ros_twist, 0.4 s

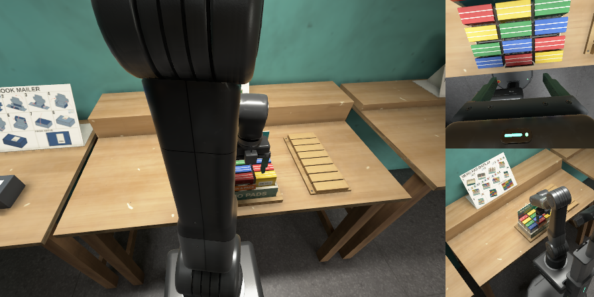R 329 -128 186, 0 0 -100, 0 -100 0, 99. Base. Head -6 44. Camera -88 -9 698, 71 -8 -70, -11 -99 0

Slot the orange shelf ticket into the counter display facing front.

twist: {linear: {x: -0.002, y: 0.002, z: 0.149}, angular: {x: 0.00, y: 0.00, z: 0.00}}
gripper: {position: 0.110}
cmd_vel: {linear: {x: 0.000, y: 0.000}, angular: {z: 0.000}}
head: {pan: 0.00, tilt: 0.00}
